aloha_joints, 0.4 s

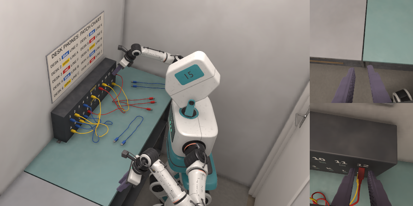R joints 77 92 -58 102 77 -83 33, 460 -574 163, 47 -22 -86, -41 -91 1, 28. L joints 119 83 -84 123 101 -96 30, 399 348 214, 40 -9 -91, -21 -98 0, 28. Torso joints 304. Camera 435 1189 1472, -11 -74 -66, -99 5 12
[2.078, 1.452, -1.462, 2.146, 1.760, -1.678, 0.518, 0.22, 1.343, 1.609, -1.008, 1.784, 1.343, -1.449, 0.583, 0.22, 0.304]

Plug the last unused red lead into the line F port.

[2.078, 1.452, -1.462, 2.146, 1.760, -1.678, 0.518, 0.22, 1.404, 1.611, -0.909, 1.907, 1.452, -1.603, 0.550, 0.22, 0.304]
